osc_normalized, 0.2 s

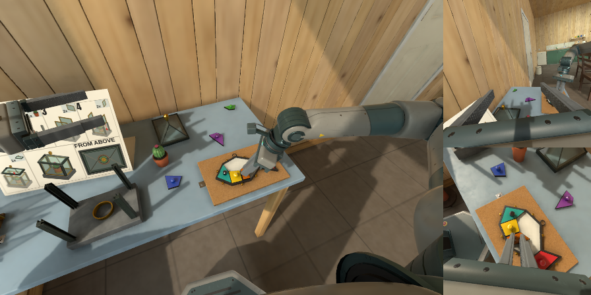R 482 -194 44, 19 32 -93, 86 -52 0, 14. L 587 214 312, 46 -88 -14, -89 -46 -1, 128. Camera 131 -18 599, 64 -16 -75, -24 -97 0

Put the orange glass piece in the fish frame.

[-0.004, 0.002, -0.004, 0.000, 0.000, 0.000, 1.00, 0.000, 0.000, 0.000, 0.000, 0.000, 0.000, -1.00]
